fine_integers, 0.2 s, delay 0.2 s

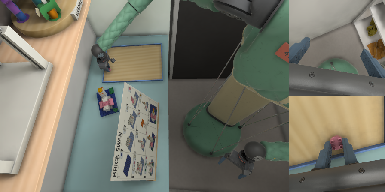R 295 -881 28, 0 0 -100, 83 55 0, 24. L 362 143 -11, 50 0 -86, 0 -100 0, 110. Base. Camera 595 -147 1049, -26 -33 -91, -62 77 -11
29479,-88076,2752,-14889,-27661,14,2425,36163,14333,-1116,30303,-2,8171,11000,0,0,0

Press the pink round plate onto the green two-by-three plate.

32311,-84744,5283,-13522,-28361,-12,24,36142,14340,-1100,30300,-1,8183,11000,-5,-1,0
